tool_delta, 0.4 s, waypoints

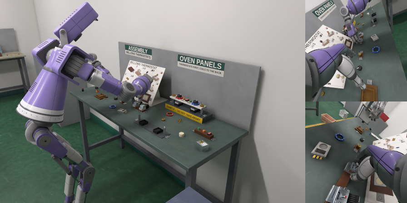R -124 652 1607, 0 100 0, -72 0 70, 39, tips 15 20 124, 24 73 125, 7 73 125, -10 40 66. L -385 540 1754, 0 100 0, -94 0 33, 96, tips 15 12 123, 21 -106 124, 4 -106 125, -13 -107 122. Base. Camera 1493, 0 37 93, 100 0 0

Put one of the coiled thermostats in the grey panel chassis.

R500500500500500500484t500508500i500492500m500495500r500500500 B500500500
